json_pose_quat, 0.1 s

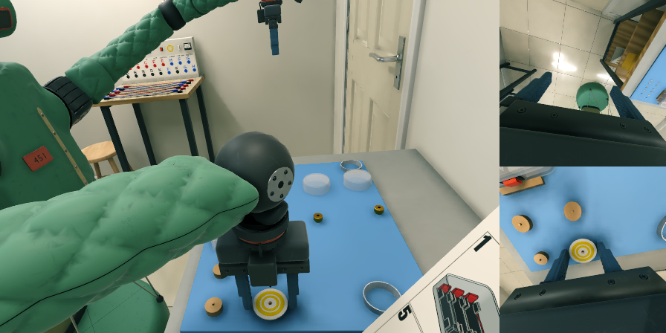R 713 -403 29, 0 0 -100, 100 -2 0, 53. L 762 338 259, 0 0 -100, 0 -100 0, 110. Base. Camera 738 -693 402, -9 87 -48, 99 4 -11
{"right": {"position": [0.713, -0.403, 0.029], "rotation": [0.000, 0.714, 0.700, 0.002], "gripper": 0.053}, "left": {"position": [0.762, 0.338, 0.259], "rotation": [0.000, -1.000, 0.000, 0.001], "gripper": 0.110}, "base": [0.000, 0.000, 0.000]}

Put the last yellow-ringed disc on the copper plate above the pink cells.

{"right": {"position": [0.713, -0.403, 0.028], "gripper": 0.020}}
